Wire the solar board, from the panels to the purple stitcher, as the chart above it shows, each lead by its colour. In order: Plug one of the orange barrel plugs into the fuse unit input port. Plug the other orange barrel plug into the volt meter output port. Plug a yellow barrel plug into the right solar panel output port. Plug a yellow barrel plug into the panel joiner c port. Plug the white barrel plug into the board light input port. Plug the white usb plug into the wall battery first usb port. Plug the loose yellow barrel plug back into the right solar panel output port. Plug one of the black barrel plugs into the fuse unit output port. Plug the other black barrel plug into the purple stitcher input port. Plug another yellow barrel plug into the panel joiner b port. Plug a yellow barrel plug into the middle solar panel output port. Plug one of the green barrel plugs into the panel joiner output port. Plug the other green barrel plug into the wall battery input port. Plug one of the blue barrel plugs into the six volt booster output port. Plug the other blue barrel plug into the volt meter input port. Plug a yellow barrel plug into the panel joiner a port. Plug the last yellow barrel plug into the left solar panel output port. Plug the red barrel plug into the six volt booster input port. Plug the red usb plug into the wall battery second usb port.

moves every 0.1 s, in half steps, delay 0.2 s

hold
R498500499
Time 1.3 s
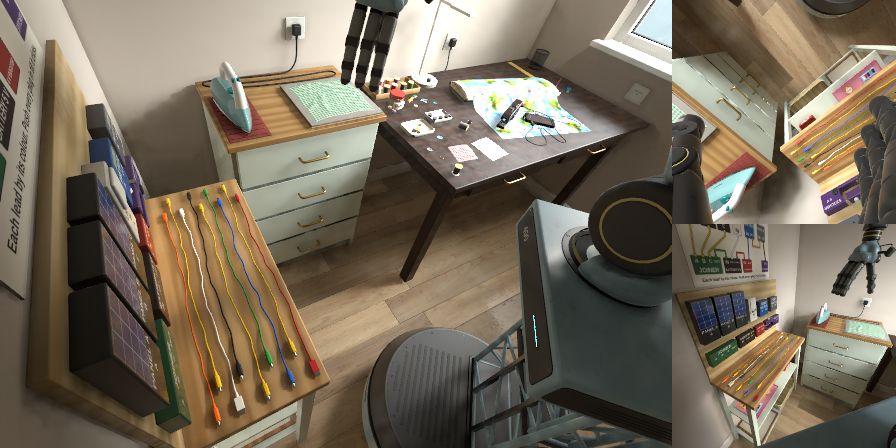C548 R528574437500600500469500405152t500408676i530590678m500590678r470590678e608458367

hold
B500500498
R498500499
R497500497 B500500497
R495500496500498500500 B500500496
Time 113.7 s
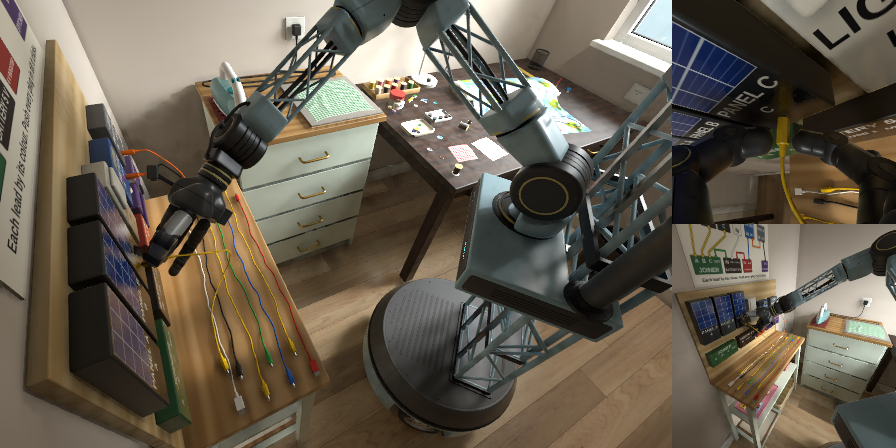C548 R431631335455544423474576559014t500480658i530620661m500517660r470611668e543541446

Rt500499500m500499500
Rt500503497i500498502m500492495r500499500
Rt500508494i500494505m500485490r500496503
Rt500512492i500493506m500480487r500492506
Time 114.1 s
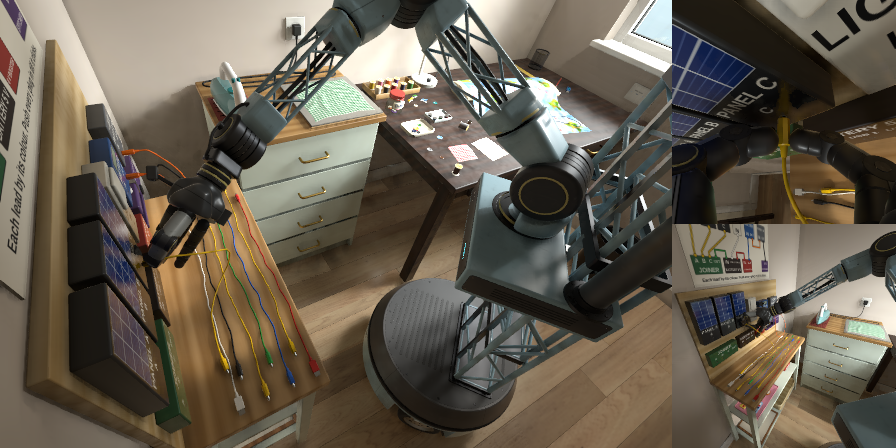C548 R431632335455544422473577559009t500483658i530625657m500515661r470623658e543542447

Rt500512493i500492507r500493505
R500500497t500513494m500481489r500495503
R497500497r500498501
R494500495i500490508r500501499
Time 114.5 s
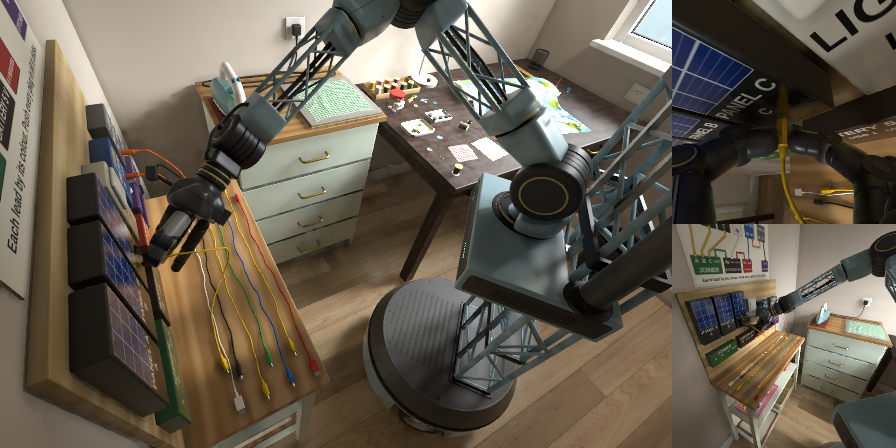C548 R431632335455544423474577559006t500483657i530623658m500512659r470609669e543541446

R491502492t500512493i500490508r500503498
R488502489
R485504487
hold
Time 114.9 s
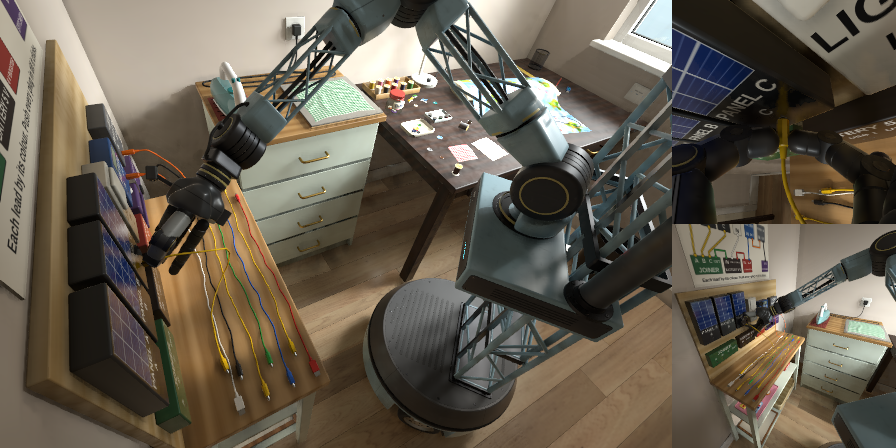C548 R431632335454545423475576559005t500484657i530622659m500513659r470604673e543541445

Ri500491507
R493502496
R497502500
R500500500
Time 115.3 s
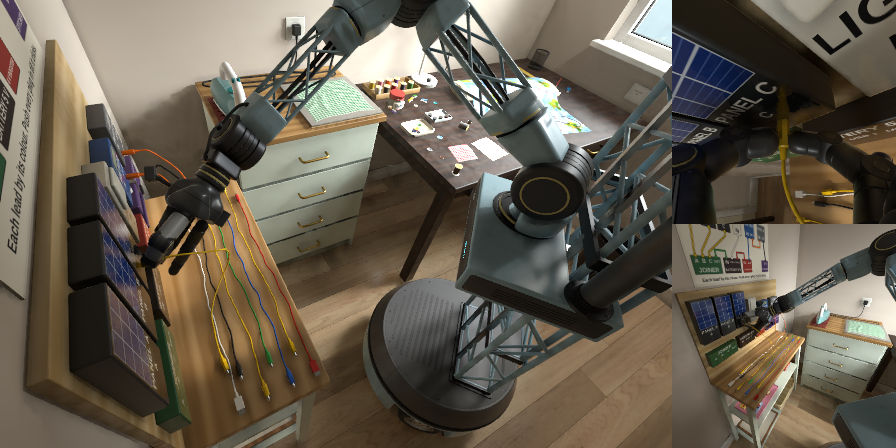C548 R430632334454545424476576560005t500484656i530623659m500513659r470605672e543541445

R502500501
hold
hold
R501500498
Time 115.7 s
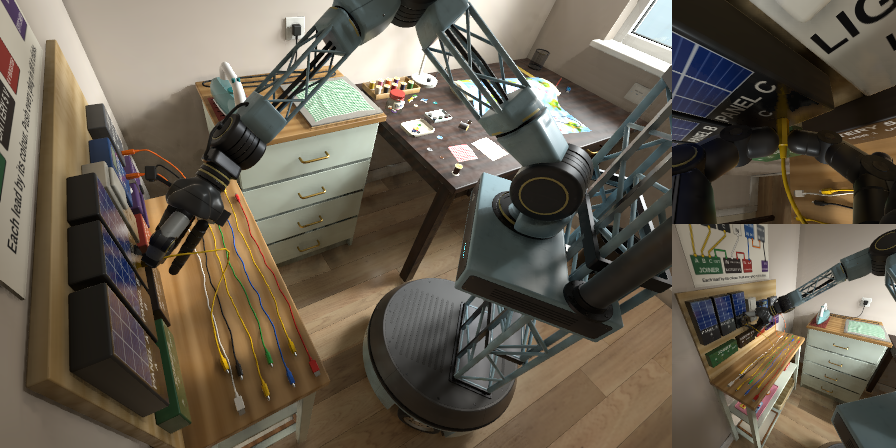C548 R431632335454545423475576560006t500484657i530622659m500512659r470605672e543541445

hold
Rt500506497i500496503m500490495r500502499
R500500500t500499500i500501500m500499500r500501500
R499498502m500501500
Ri500500501r500499500
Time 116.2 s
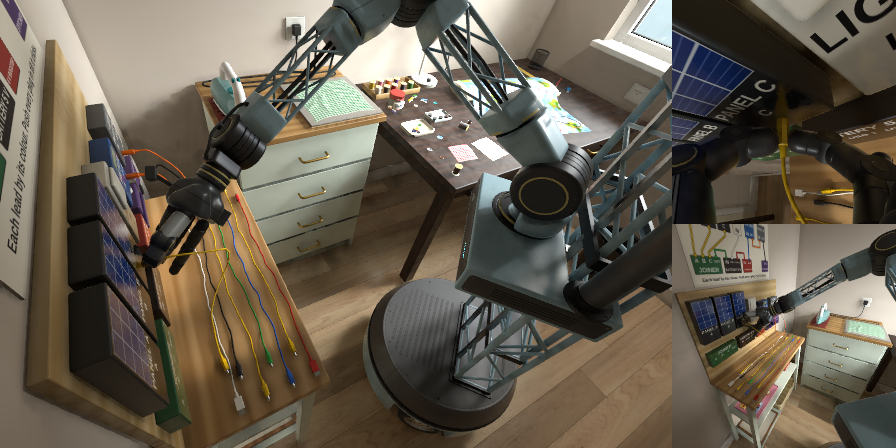C548 R431632335454545423475576559007t500483657i530622659m500513660r470606672e543541446

R502498501t500499499m500500499
R507496504m500501499r500502499
R518492510t500495500i500500499m500505499r500506496
R529486515t500495500i500501499m500506499r500516490
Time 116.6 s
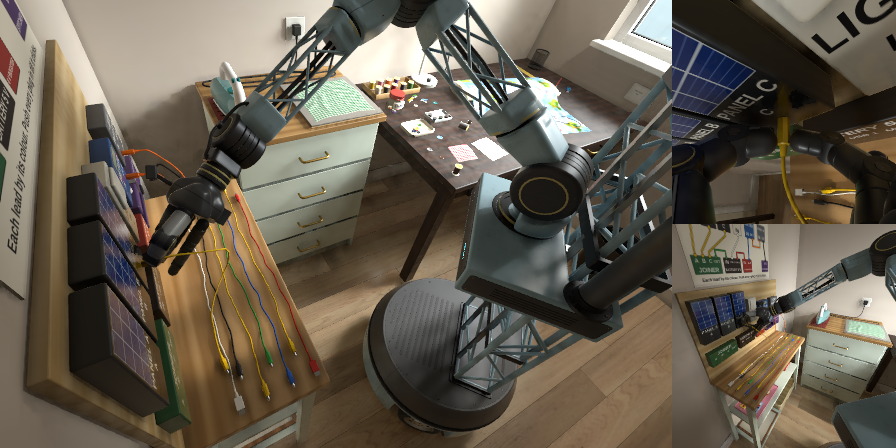C548 R431631335455544423474577559010t500482657i530623658m500515660r470600675e543541446

R540476521t500497501i500503497m500505500r500511492
R547466525i500503497m500502501r500516488
R556456527i500505496r500510492e557462526
R560450531e565454522
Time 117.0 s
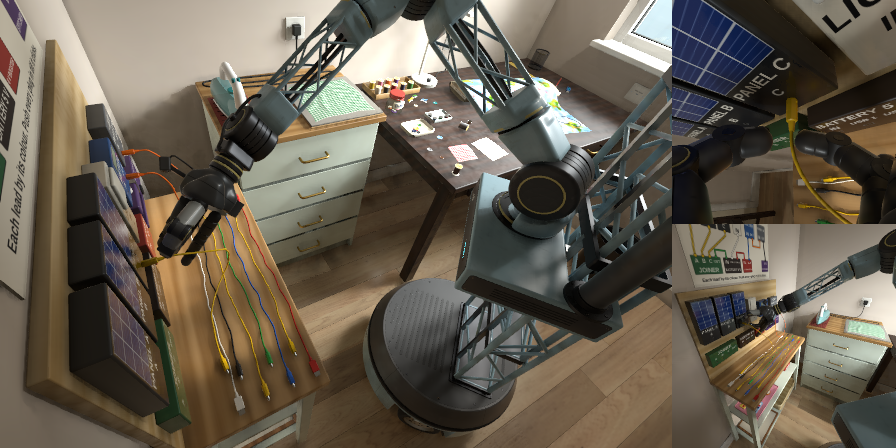C548 R439626339455544422473577559020t500477658i530620661m500521660r470610669e551536451

R560448531r500507495e570446514
R559448530r500505496e571444504
R550456525r500505496
R534468519r500507494
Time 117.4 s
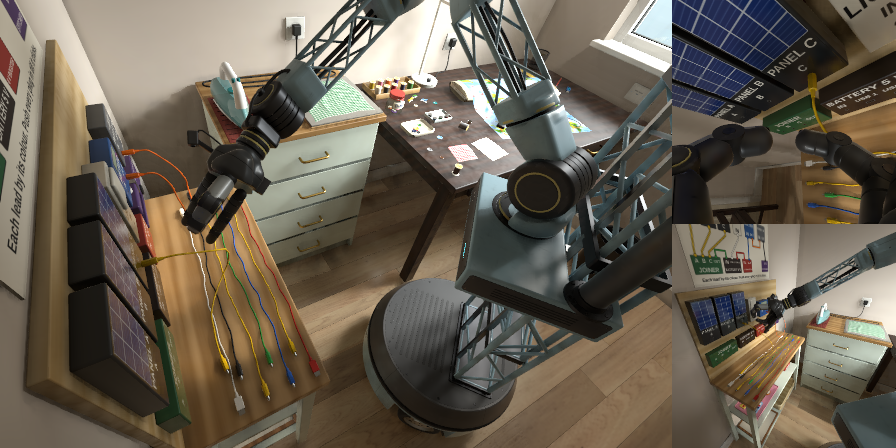C548 R451616345454544422473576559020t500477658i530623659m500521660r470616664e562528455

R518482510
R507494504
Rr500502498
R500500500
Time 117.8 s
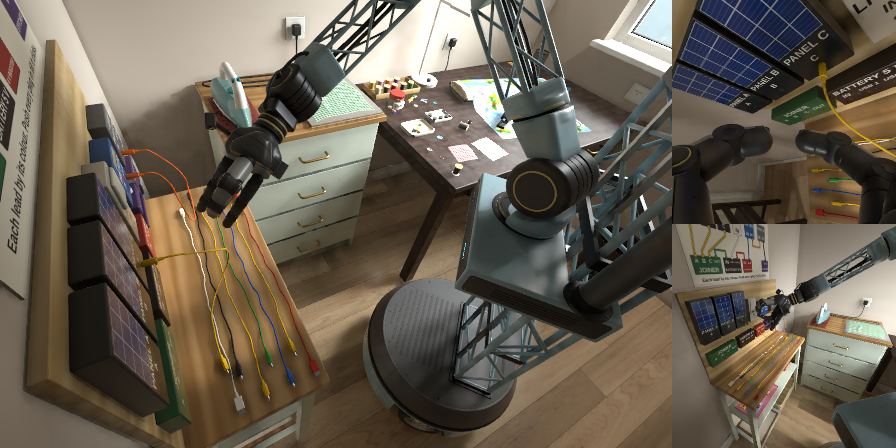C548 R457610349455544422473577558020t500478658i530623658m500521660r470623658e573521455

hold
Rr500502498
Rt500498500m500502500r500503497
R503504500500500497500
R506510500499502492500
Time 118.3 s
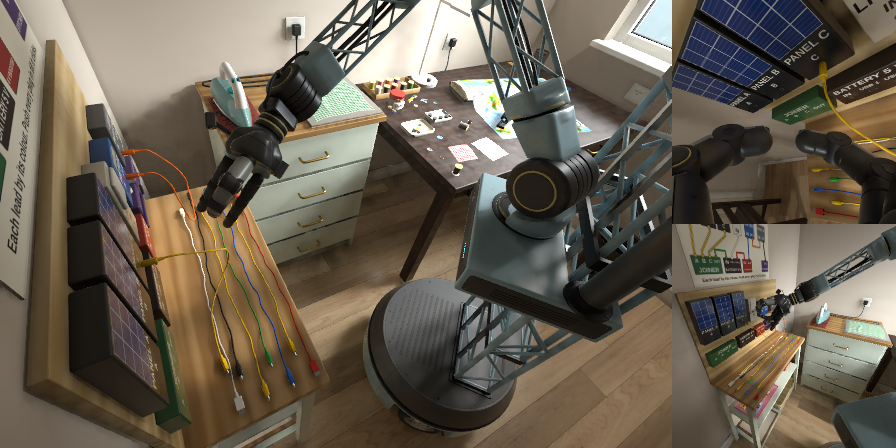C548 R457610349455544422473577558020t500477658i530623658m500521660r470622659e573521455

R511518496498504485500
R518528495497506479500t500499500
R522538496498506472500
R524542494498508466500
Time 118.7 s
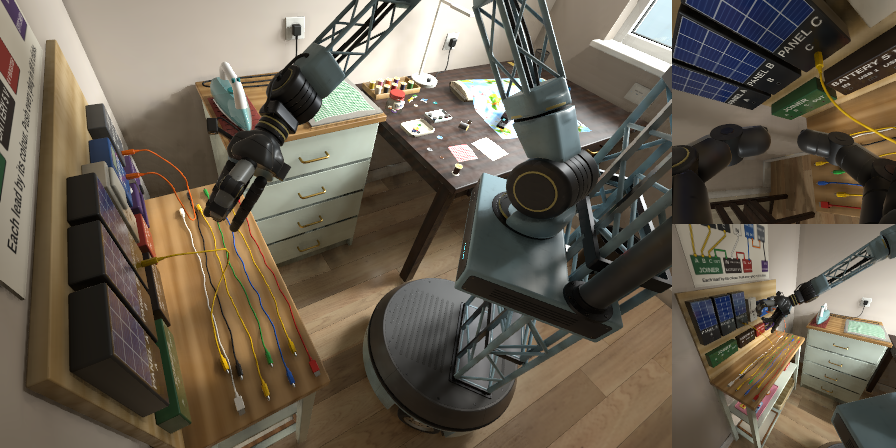C548 R459613348457546422481579558023t500476658i530623658m500522660r470622659e572519452

R526544491497510463500
R528546492499510462500
R529548494500510463500
R528546492502510464500
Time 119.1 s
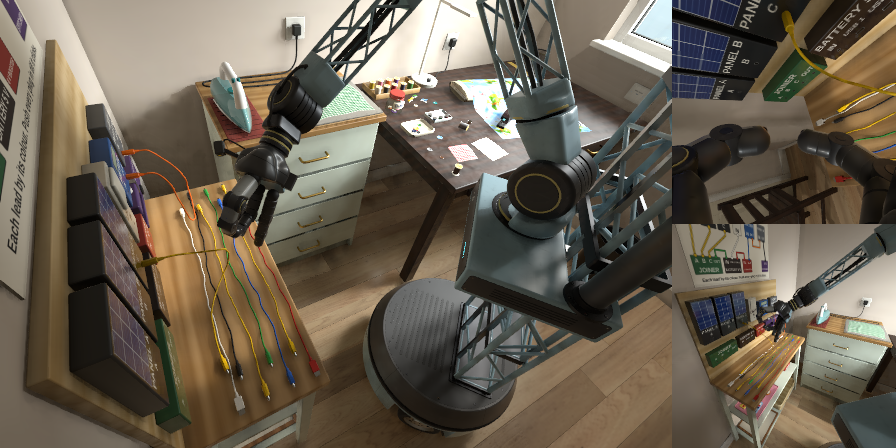C548 R466624347466555424509583555024t500475658i530623658m500522660r470622659e569514441

R528546495500510463500
R528546495500512463500
R528548492502512464500
R526546491503512466500
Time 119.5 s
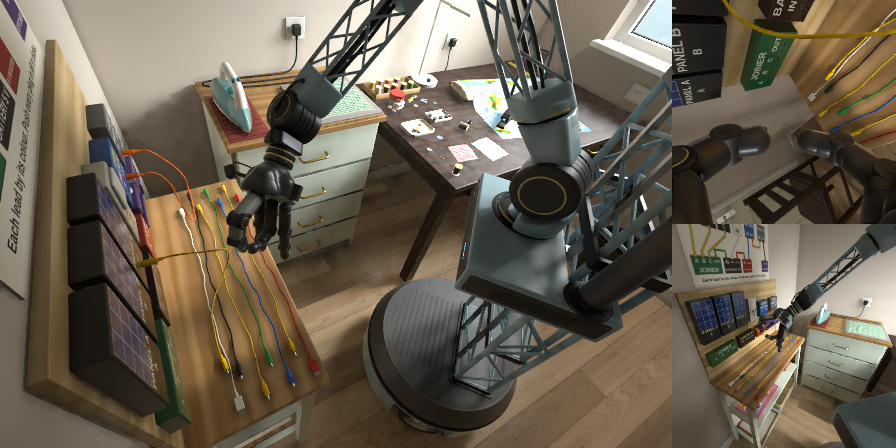C548 R472635346475562426536577553024t500475658i530623658m500522660r470622659e565512432

R525546493505512464500
R525546493505514464500
R525548493505514464500
R523548491505514464500
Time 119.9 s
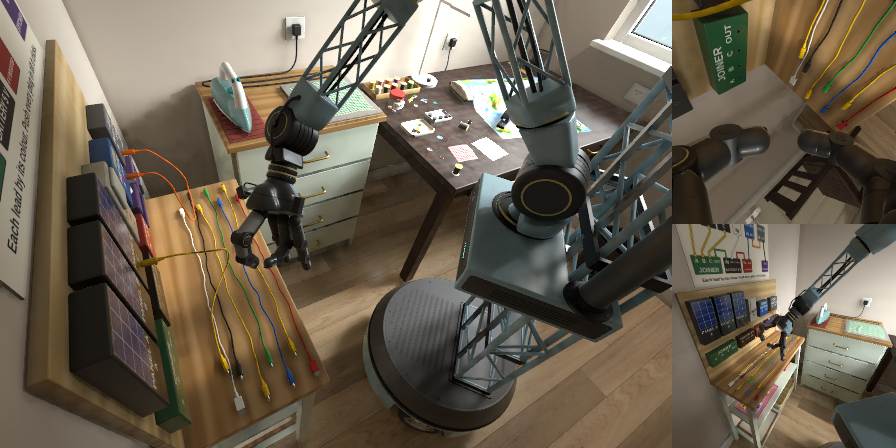C548 R478645344485568429560564549024t500475658i530623658m500522660r470622659e560512423

R522546490506514466500
R522546490508514467500
R520546489508516467500
R518548489509516465500
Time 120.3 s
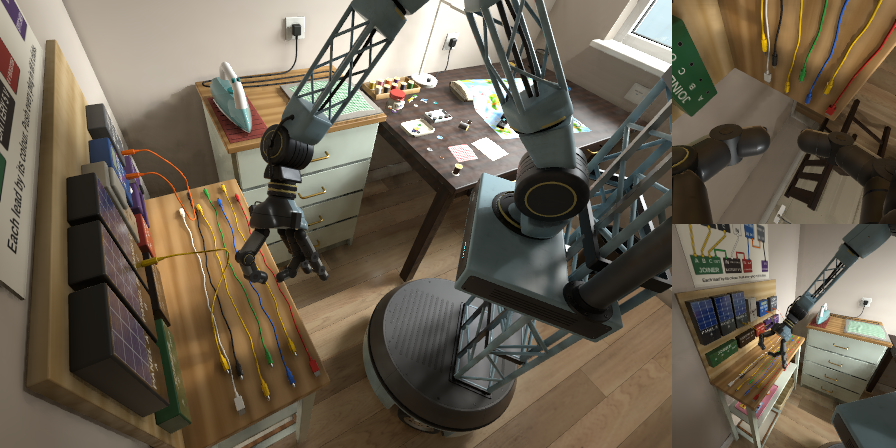C548 R483655342496573432579544543024t500475658i530623658m500522660r470622659e553515415

R519548487509516465500
R519546487509516468500
R518546489509516468500
R516546488510516467500
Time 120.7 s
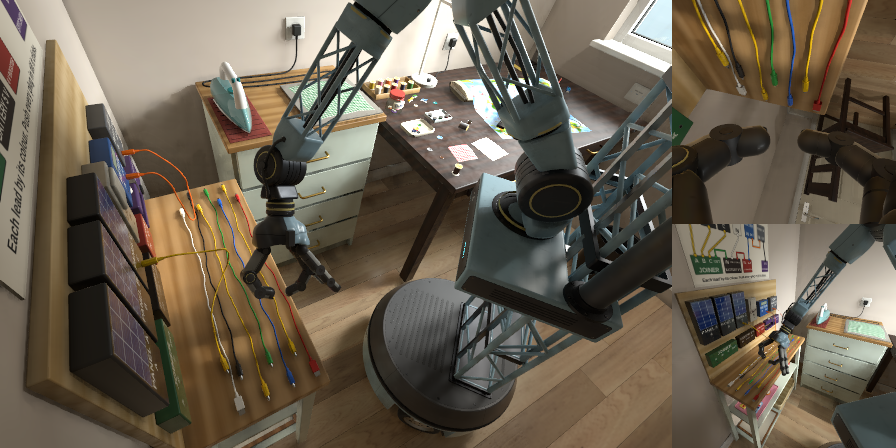C548 R487666339507576436592520533024t500475658i530623658m500522660r470622659e546519407

R506544484511514469500
R494540479511512475500e463532463
R477534475509510481500e464536466
R455526469505506488500
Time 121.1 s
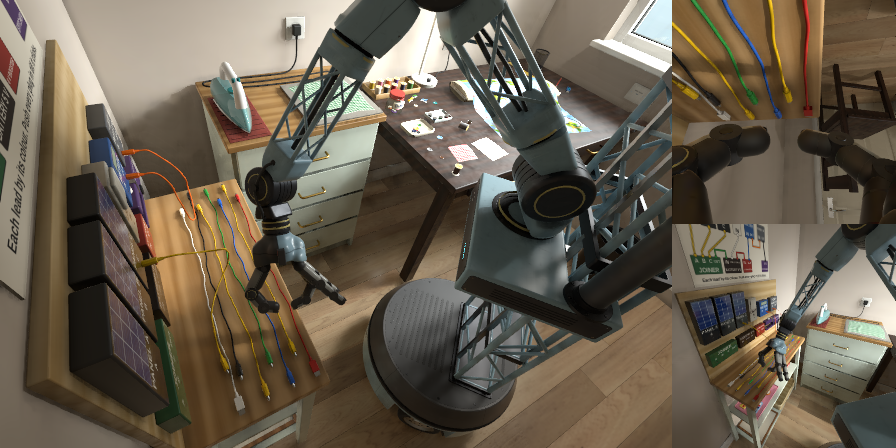C548 R489675337516578439597499524024t500475658i530623658m500522660r470622659e540524400

R436520460502504494500
R423514457
R416512456
R416512456
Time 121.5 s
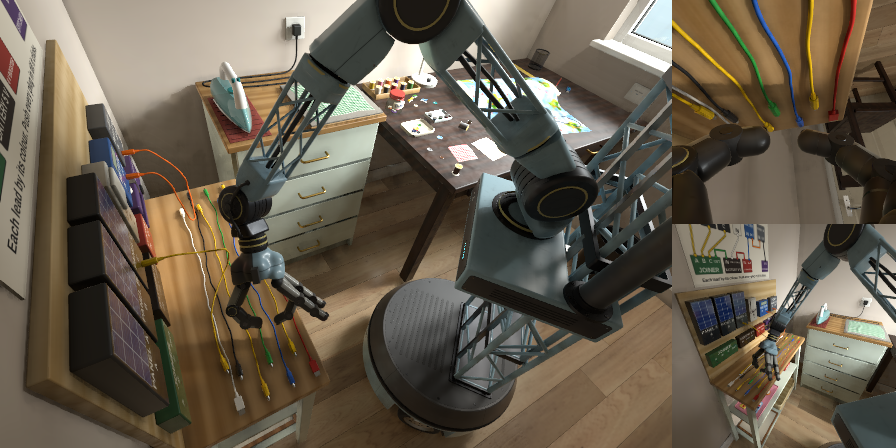C548 R476680328521578441597489519024t500475658i530623658m500522660r470622659e530535390

R428510461
R441508467
R459504477
R475502486
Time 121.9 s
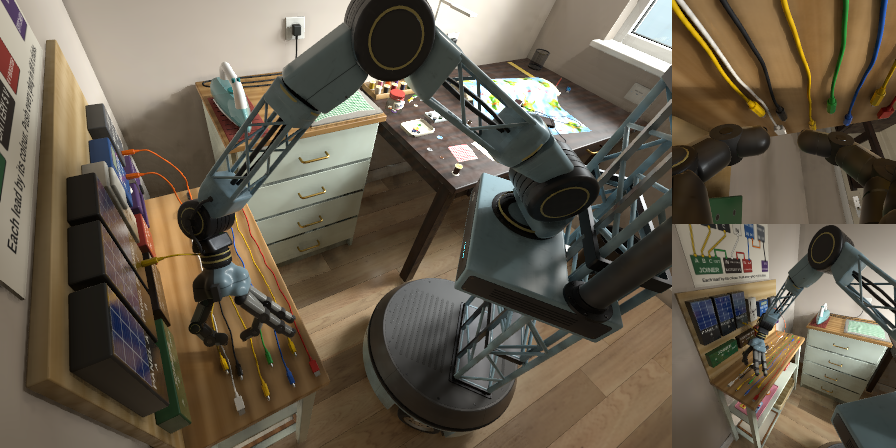C548 R460683320521578441597489520024t500475658i530623658m500522660r470622659e523545383

R488500495
hold
R499500502500500500500
hold
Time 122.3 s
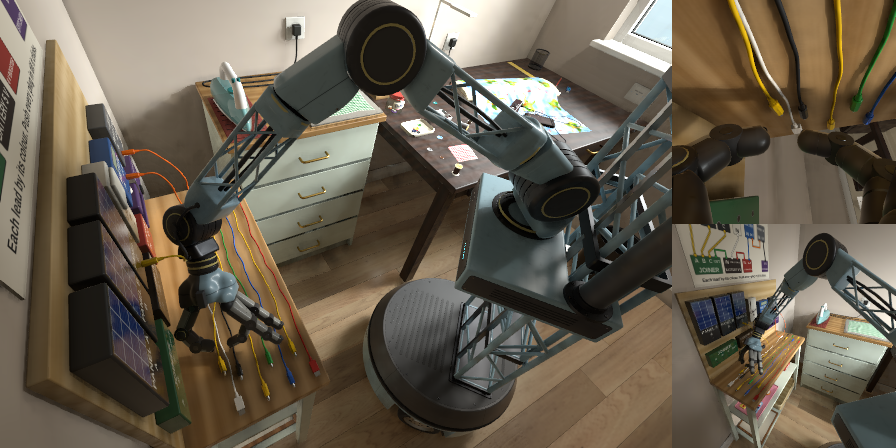C548 R457683318520578441598490520024t500475658i530623658m500522660r470622659e522547381

R500500500
hold
hold
hold
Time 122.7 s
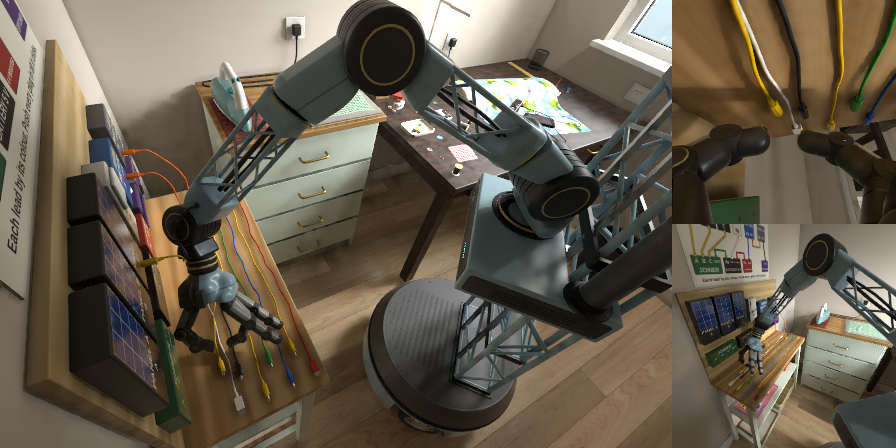C548 R457683318520578441597489520024t500475658i530623658m500522660r470622659e522548381

hold
hold
hold
hold
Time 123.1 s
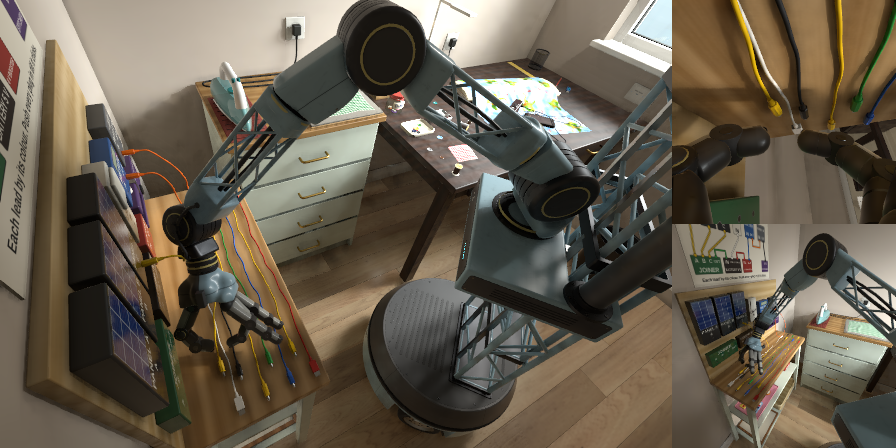C548 R457683318520578441597489520024t500475658i530623658m500522660r470622659e522547381

R498506496500502500500t500501500i500501499m500499500r500502498
R498512490499502502500t500503499i500499500m500496498r500501499
R497522482499504502500t500501500i500501499m500499500r500503497e490516505
R496530478499506502500t500502499i500501499m500496498r500502498e487522502
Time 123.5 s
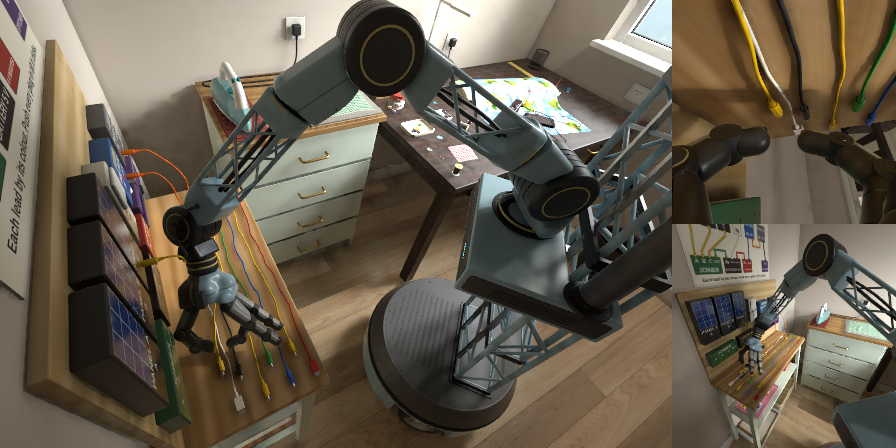C548 R456684317519578441598490519022t500476658i530622659m500521660r470621660e521548381

R494532479496506502500t500500501i500505496m500500501r500504497
R496528483r500505496
R498524493499504502500r500504497
R500520497
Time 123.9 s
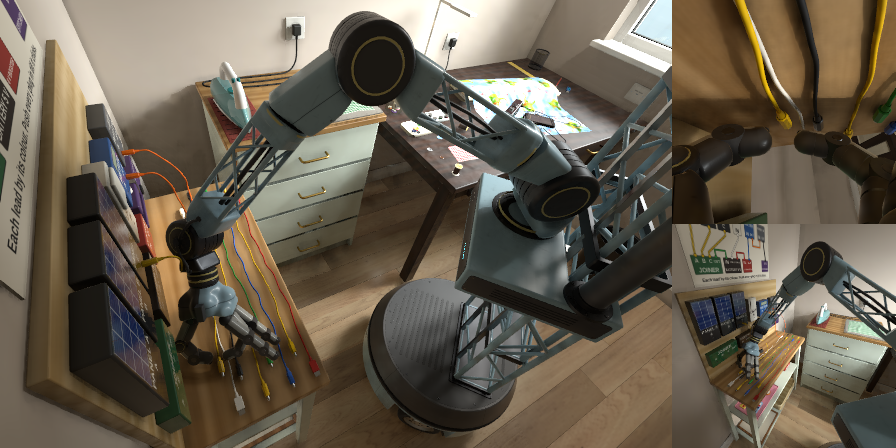C548 R455690313517577439598491516019t500477658i530622659m500520659r470622659e519552382

R500512500
R500508500
hold
hold
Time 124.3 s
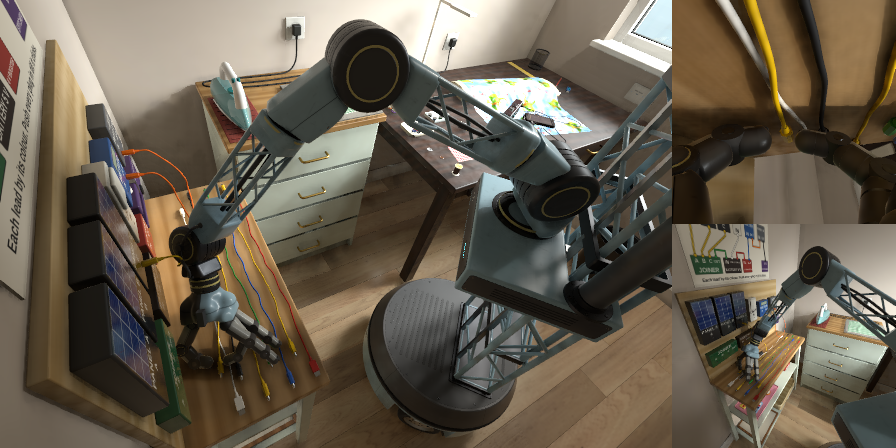C548 R455693312516577438599491514020t500477658i530626656m500520660r470625657e518555381

Rt500500499i500498501
R502506501t500504500i500499501m500496500
R502508501t500505500m500495500
Rm500495500
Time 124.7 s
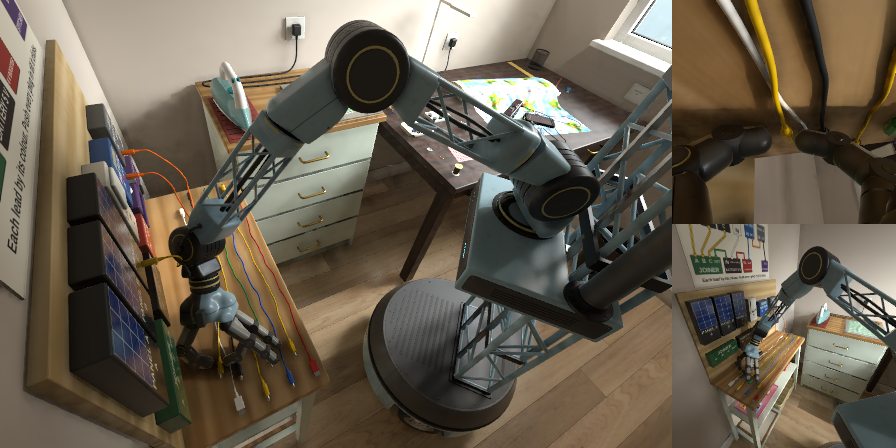C548 R455694312516577439599491514019t500477657i530626655m500520660r470625657e518555381

R502508501t500504501m500495500
Rm500495500
Rt500503501m500495500
Rt500503501m500495500
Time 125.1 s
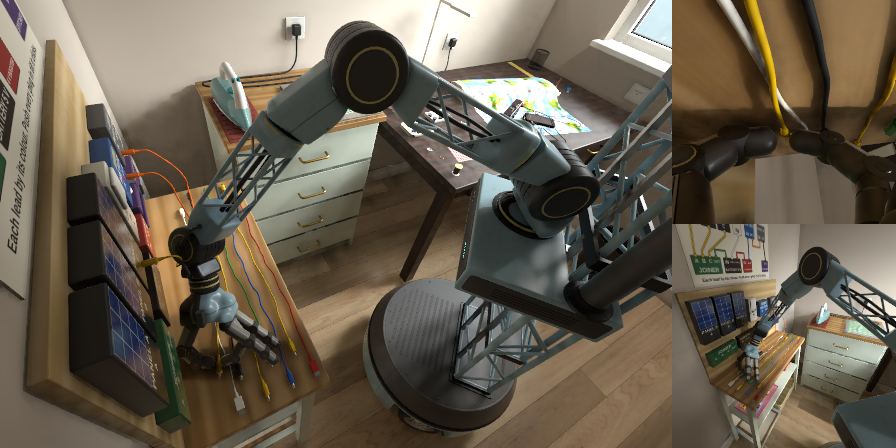C548 R455694312516577439599491514008t500482657i530627655m500513660r470625657e518555381

Rt500499500m500499499
R503506500t500505497i500496503m500490494r500496503
R503500500t500510494i500493506m500483489r500493506
R502492501t500510495m500483490r500493506
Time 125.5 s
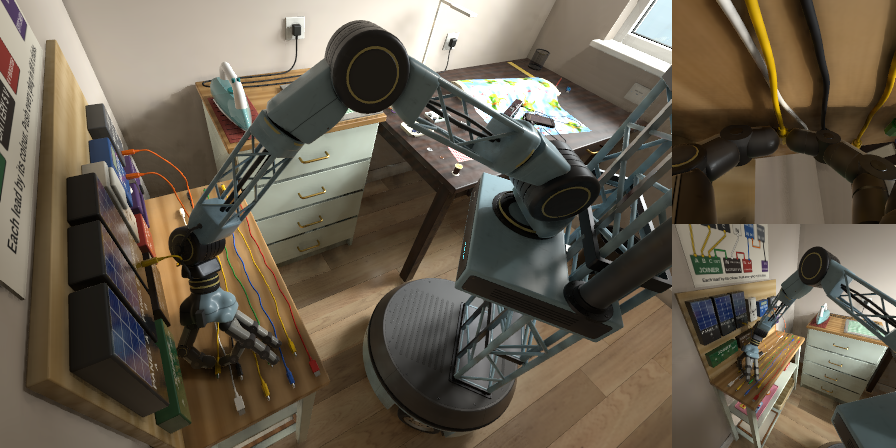C548 R455694312516577439599491514005t500483658i530626655m500512661r470625657e518555381

R502484501i500493506m500483490r500492506
R503476503t500511494i500493506m500482489r500492506
R509468505t500510495i500492506m500483490r500492506
R512466505t500507497i500492506m500488494r500492505
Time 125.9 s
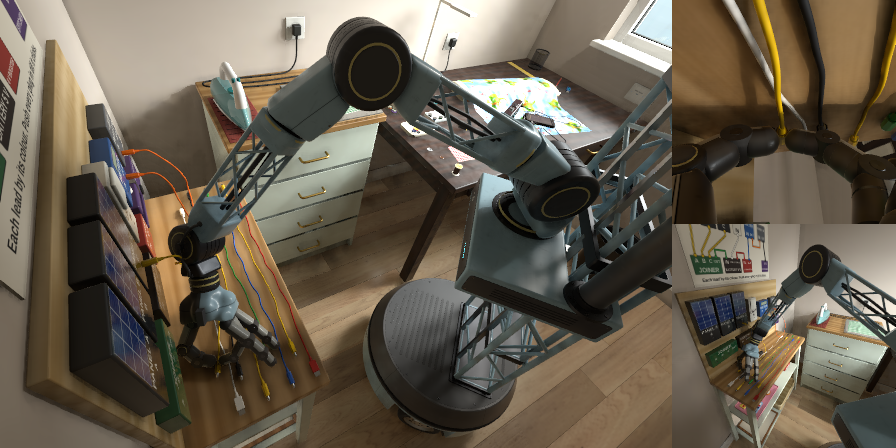C548 R455692312516577439599491514004t500483658i530620661m500511661r470616664e519554381

R510470506t500506497i500492506m500489494r500492505
R509478505i500492505r500492505
Ri500492505r500492505
Ri500492505r500492504
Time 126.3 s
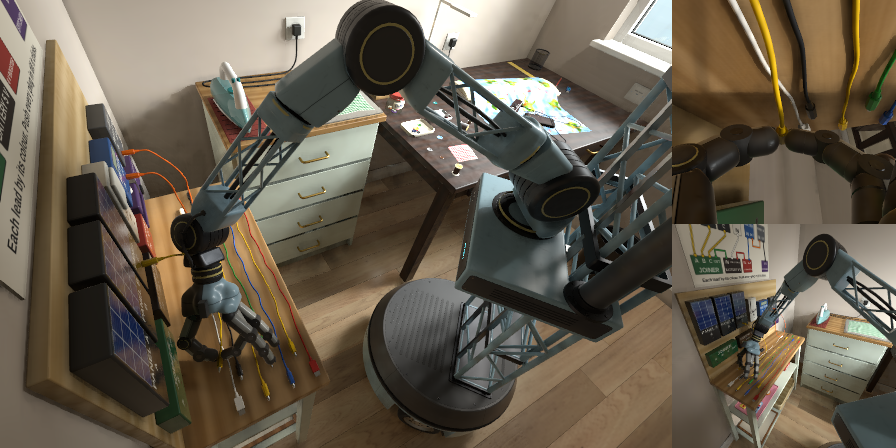C548 R457685313515577438599492514004t500483658i530611668m500511661r470606671e522548382

Ri500492505r500495502
hold
Ri500496502r500497501
R502498501
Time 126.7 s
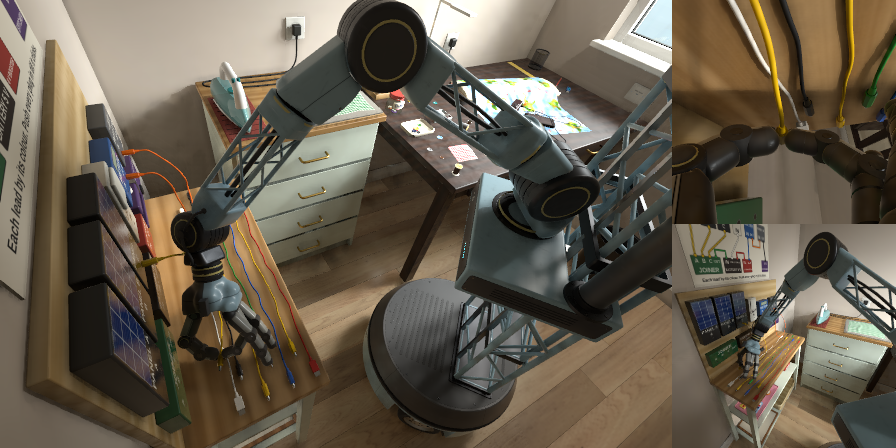C548 R458684313516577438599491514004t500483658i530601674m500511661r470597675e522547382

R506494502501502498500
R512488505500506497500i500498501
R521480510500514494500
R525472514498520493500
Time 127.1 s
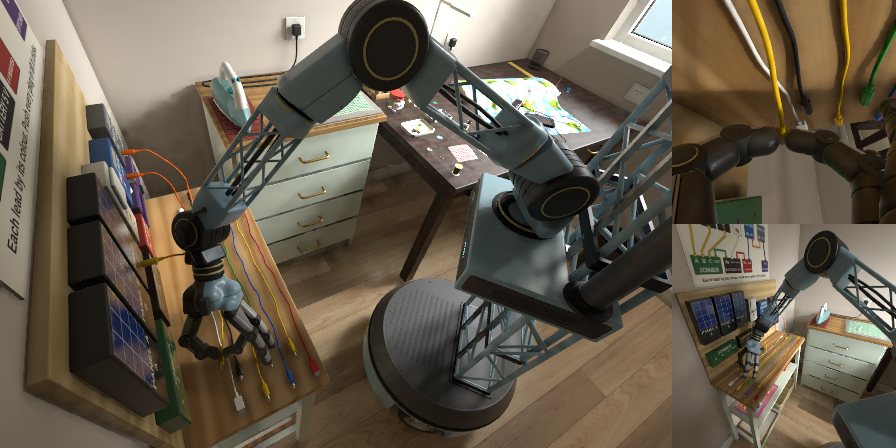C548 R459683314515577438599490512004t500483658i530598675m500511661r470595676e523545382

R528466514498526490500t500507496m500488493
R526468512498530487500t500509495m500486491e527458526
R519474506496532486500t500510494m500484490
R508480499495534485500t500511493m500482488
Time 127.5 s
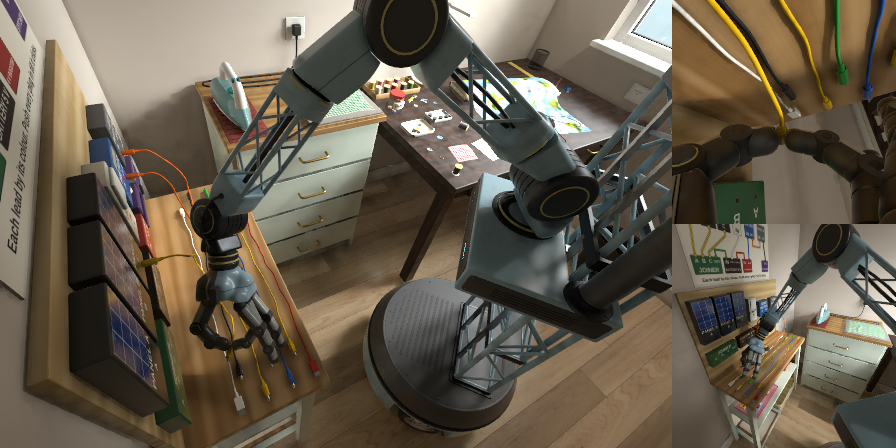C548 R464677316509576435599485496004t500483658i530597676m500511661r470595676e527538385

R503486497493532483500t500512492m500480487
R498488496492532485500t500514491m500478485
R497490497492532485500
R497490495492532485500
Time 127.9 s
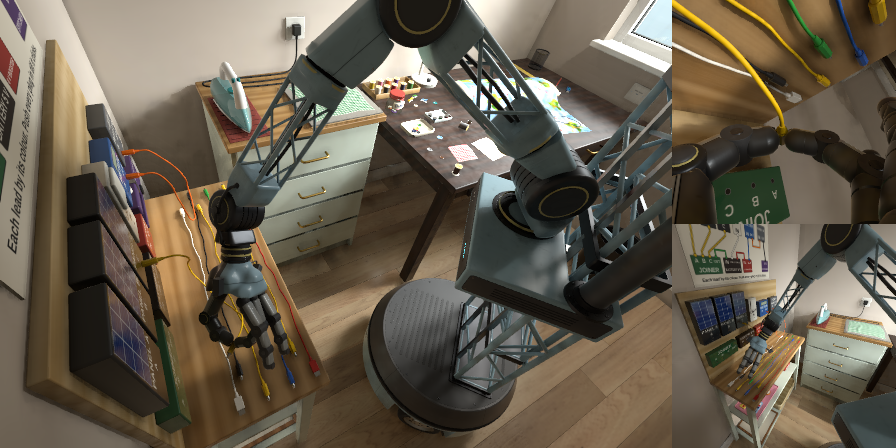C548 R465673316500572430591472470004t500484658i530597676m500511661r470595676e532532390

R497490495490532484500
R497488495490530484500
R497488497489530482500
R497488497489530482500
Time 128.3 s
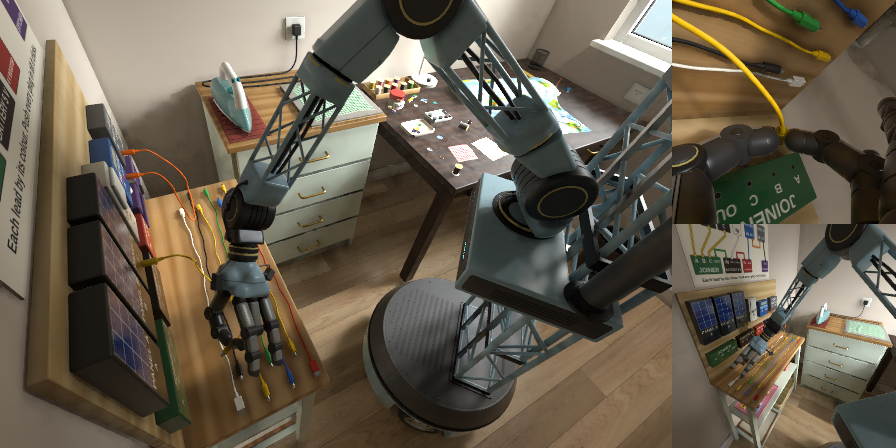C548 R464671315491568427577458452004t500484658i530597676m500511661r470595676e533531393

R497490497488530484500
R497490495486528483500
R497490495485528481500e501506530
R497490495485528484500
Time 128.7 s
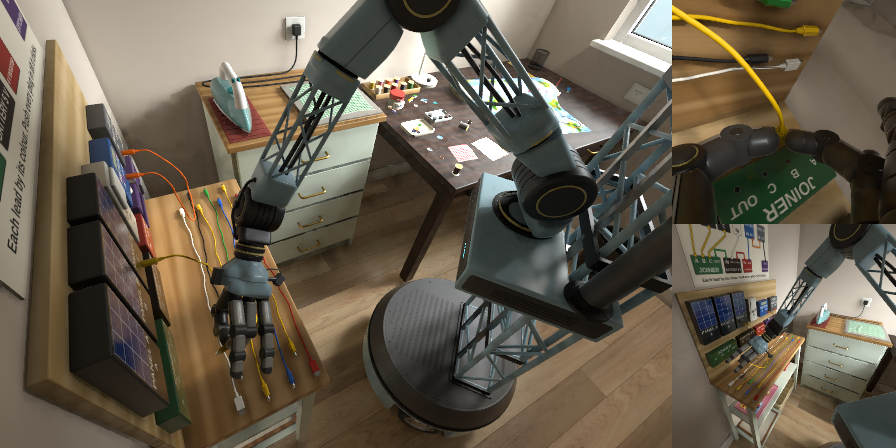C548 R463669314483562424559444441004t500484658i530597676m500511661r470595676e534530397

R491490492486524485500
R487492491488518487500
R484496491491514489500
R484496491494510495500
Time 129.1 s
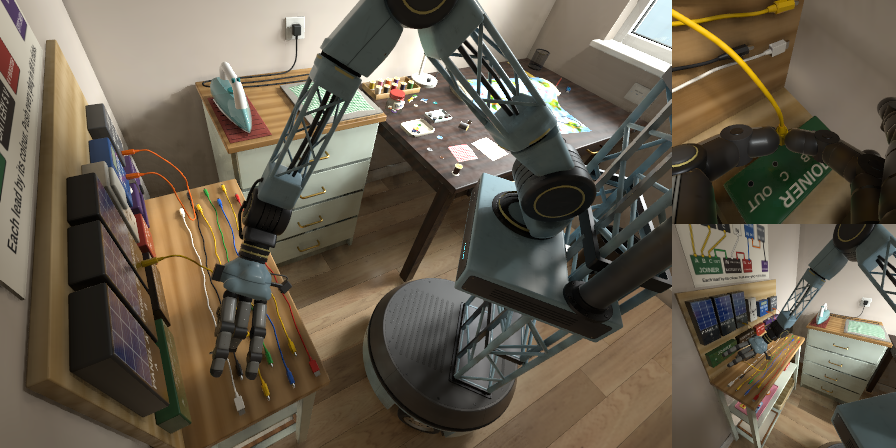C548 R462667312476557422542433439004t500484658i530597676m500511661r470595676e534531401

R487498491
R490500494t500513492i500499500m500480487r500499501
R494498498t500509494i500498500m500485491r500497501
Rt500507496i500498501m500489494
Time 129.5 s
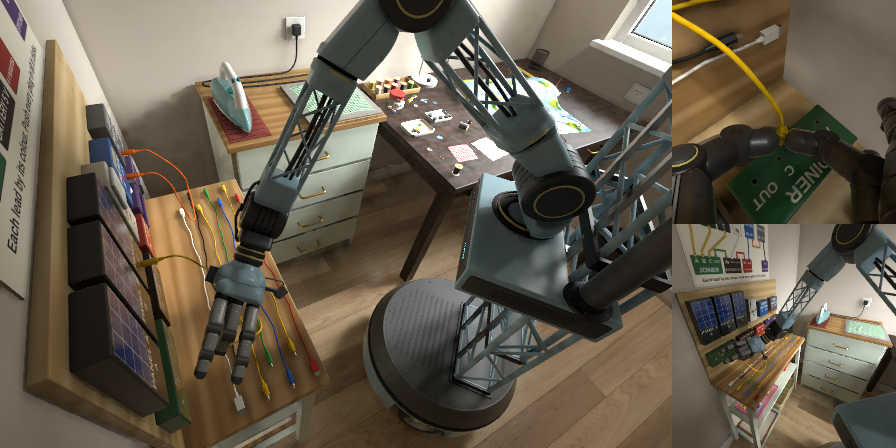C548 R458666310474556421536429439004t500484658i530597676m500511661r470595676e532533401

Ri500498501r500499500
R500500500
R497500500i500499500r500502500
R493498499
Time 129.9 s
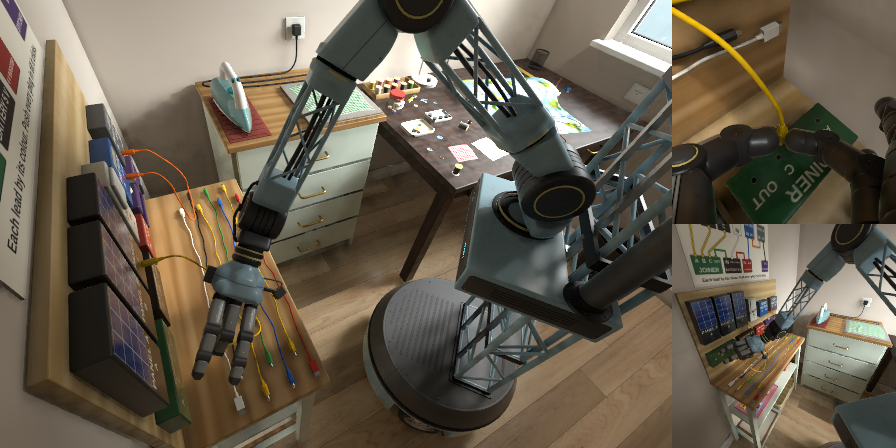C548 R458666310474555421536430439004t500483658i530595677m500511661r470592677e532533400

R486498495500498497500
R475496492501496496500
R467494490504494495500
R470494492
